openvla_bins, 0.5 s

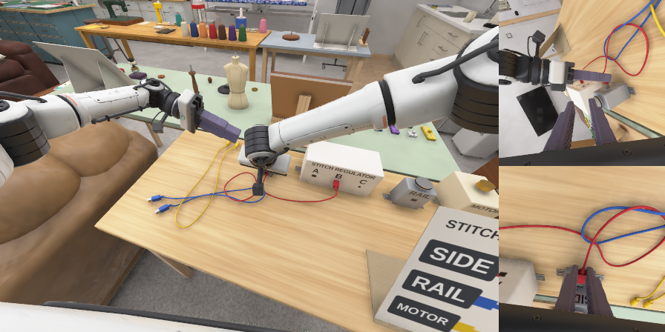R 61 21 601, 15 25 96, -95 -24 22, 15. L -43 -91 530, 89 44 11, -28 35 89, 27. Base. Head 6 48. Camera 1347, 0 -67 -74

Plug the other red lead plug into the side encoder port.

131 121 133 128 128 128 0 128 128 128 128 128 128 54 128 128 128 128 128
